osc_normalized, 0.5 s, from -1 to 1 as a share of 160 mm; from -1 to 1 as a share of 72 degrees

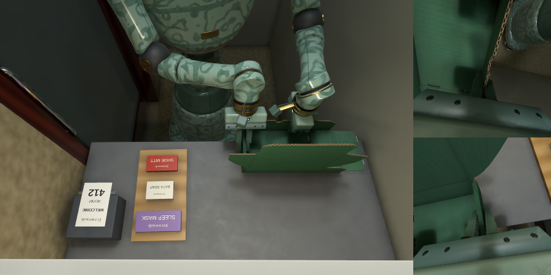R 493 -3 902, 48 -14 -86, -28 -96 0, 14. L 465 170 874, -1 -1 -100, -96 29 1, 3. Base. Camera 761 -179 1597, -42 10 -90, 28 96 -2

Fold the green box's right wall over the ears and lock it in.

[-0.004, -0.001, -0.017, 0.001, 0.005, 0.004, 1.00, 0.000, 0.000, 0.000, 0.000, 0.000, 0.000, 1.00, 0.000, 0.000, 0.000]
